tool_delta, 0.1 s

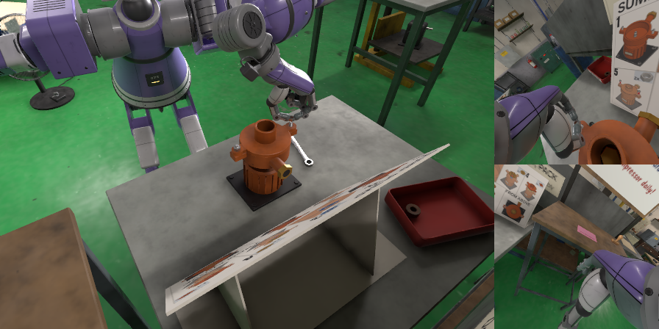R -568 333 357, 0 100 0, 36 0 -93, 96, tips 15 -12 123, 21 106 124, 4 106 125, -13 107 122. L 88 395 521, 0 100 0, -98 0 -18, 2, tips 18 -34 106, 19 -58 108, 7 -45 63, -10 -43 55. Base. Camera 550, -1 71 70, 100 2 0

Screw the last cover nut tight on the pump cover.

R500500500 L500500504500500500498t501495497i501506497m500500500r500501500 B500500500
